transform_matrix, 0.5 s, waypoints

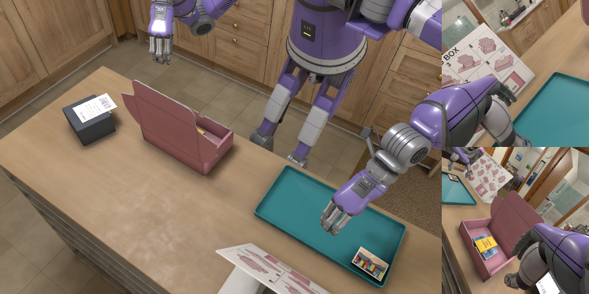R 437 -220 213, 9 6 -99, 79 61 11, 36, tips 15 21 124, 21 73 125, 4 72 125, -13 73 121. L 470 411 112, 0 0 -100, -99 16 0, 74, tips 15 -3 124, 21 -92 126, 4 -91 125, -13 -91 121. Base. Camera 945 483 864, -45 -43 -79, -69 72 0
right matrix: -0.611 0.787 0.085 0.437 0.792 0.608 0.063 -0.220 -0.002 0.106 -0.994 0.213; gripper: 0.036; thumb: 0.015 0.021 0.124; index: 0.021 0.073 0.125; middle: 0.004 0.072 0.125; ring: -0.013 0.073 0.121
left matrix: -0.161 -0.987 0.002 0.470 -0.987 0.161 -0.003 0.411 0.003 -0.002 -1.000 0.112; gripper: 0.074; thumb: 0.015 -0.003 0.124; index: 0.021 -0.092 0.126; middle: 0.004 -0.091 0.125; ring: -0.013 -0.091 0.121
base: 0.000 0.000 0.000

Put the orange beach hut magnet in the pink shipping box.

right matrix: -0.621 0.780 0.080 0.436 0.784 0.618 0.062 -0.221 -0.001 0.101 -0.995 0.212; index: 0.021 0.074 0.126; ring: -0.013 0.072 0.121
left matrix: 0.070 -0.998 0.000 0.475 -0.998 -0.070 -0.003 0.521 0.003 0.001 -1.000 0.096; thumb: 0.015 -0.002 0.124; ring: -0.013 -0.092 0.121
